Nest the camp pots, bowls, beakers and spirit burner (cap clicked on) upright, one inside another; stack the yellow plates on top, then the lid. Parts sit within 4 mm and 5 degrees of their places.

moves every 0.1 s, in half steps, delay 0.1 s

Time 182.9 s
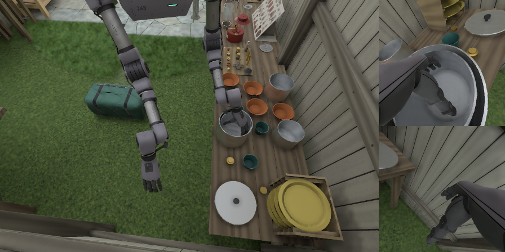C559 R457722313500600499514499401096t515488623i526605624m505606625r484606622l460602603e438646410 L559740389471596496421479558096t515518620i527383617m505382618r483382614l458388595e527659476

Lt500502499i500501501m500502502r500504503l501504503
Lt500498500i499505504m500505504l501504503
Lt500497500m500506503r500504502
Lt500498501i500502501m500502501
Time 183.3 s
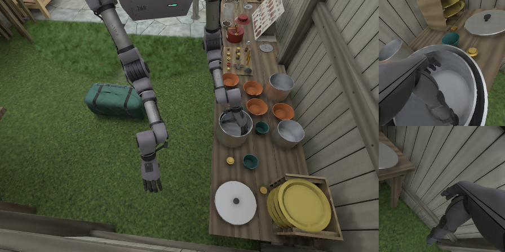C559 R457722313500600499514499401096t515488623i526605624m505606625r484606622l460602603e438646410 L559740389471596496421479558096t515520618i527385619m505384620r483385617l459391598e527659476

Lt500501499i500502501
Lt500501500i500501500m500500501
Lt501500500i500501501m500501501
Lt500499500
hold
Lt500501500i500500499r500499500
L502500500t500503499i500498498m500498498r500498499l500498499
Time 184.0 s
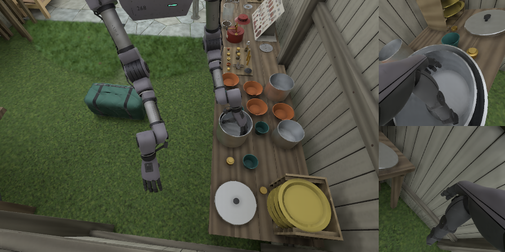C559 R457722313500600499514499401096t515488623i526605624m505606625r484606622l460602603e438646410 L559740389471596496421479558096t515519618i527387620m505386621r483386617l459391598e527659476

L503500497t500501499i500499499m500499499r500499500l500499500
Lt500504499i500496498m500496498r500497497l499497497
Lt500508497i501493495m500493495r499494495l499495495
Lr499493495l499494495
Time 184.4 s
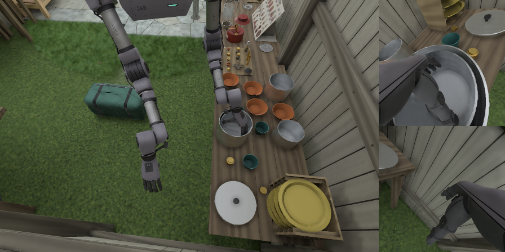C559 R457722313500600499514499401096t515488623i526605624m505606625r484606622l460602603e438646410 L559740388471596496421479558096t515523618i527384618m505383619r483384615l458389596e527659476

hold
Lm500497498r500498499
Lt501505497m500496498l499497497
L500500500t501506496
L496500501t501506496m500498499r500501501l500500499
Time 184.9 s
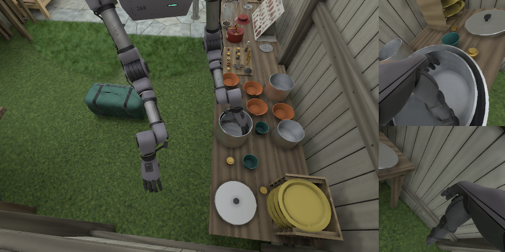C559 R457722313500600499514499401096t515488623i526605624m505606625r484606622l460602603e438646410 L559740388471596496421478558096t515524618i528379614m505379616r482378611l457385594e527659476

Lt500500499i500504503m500504503r500505503l501504503
Lt500499500m500505504r501506504l501505504
L498500502i499505504m500505504r501505504l501503502
Lt500497501i499505503m500505503r500504503
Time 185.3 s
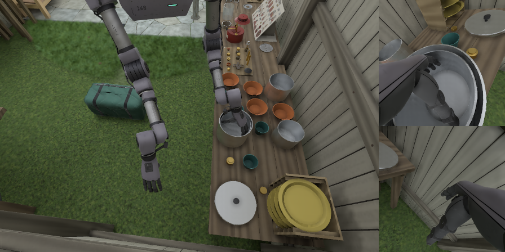C559 R457722313500600499514499401096t515488623i526605624m505606625r484606622l460602603e438646410 L559740388471596496421479558096t515523618i527382617m505382619r483383615l459392599e527659476

Lt500499500i500501500m500501500r500503502
Lt500486505i500507503m500504501
Lt500500499i500501501m500501500
Lt500499500i500499500
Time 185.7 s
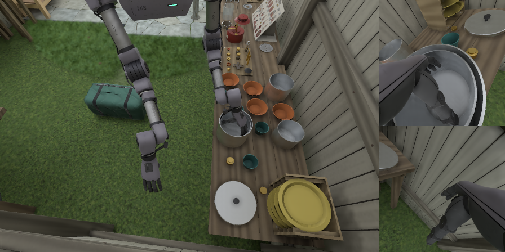C559 R457722313500600499514499401096t515488623i526605624m505606625r484606622l460602603e438646410 L559740389471596496421479558096t515516621i527388620m505387621r483386617l459394601e527659476

Lt500505498i500498500m500499500l499496497
Li500500501
Li500501501
hold
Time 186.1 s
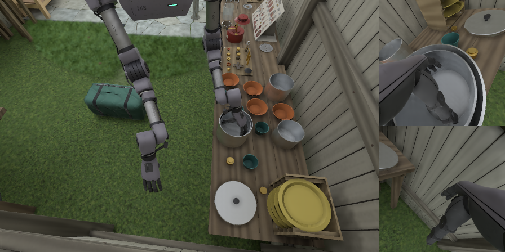C559 R457722313500600499514499401096t515488623i526605624m505606625r484606622l460602603e438646410 L559740389471596496421479558096t515519619i527386620m505386621r483386617l459392599e527659476

hold
L500476500
L500448500
L500418500
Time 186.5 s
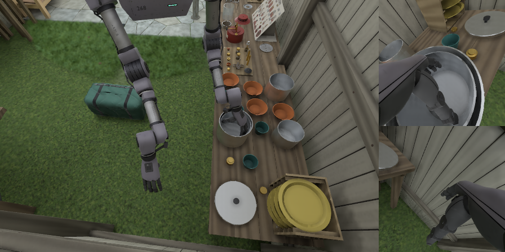C559 R457722313500600499514499401096t515488623i526605624m505606625r484606622l460602603e438646410 L559735389471596496421479558096t515520619i527387620m505386621r483386617l459392599e527659479

L502404502500498500500
L520406516500492500500
L540428536500484500500t500499501i500504502m500501501r500502501l501507504
L563458556502476498500t500495503i499507504m500504503r501505503
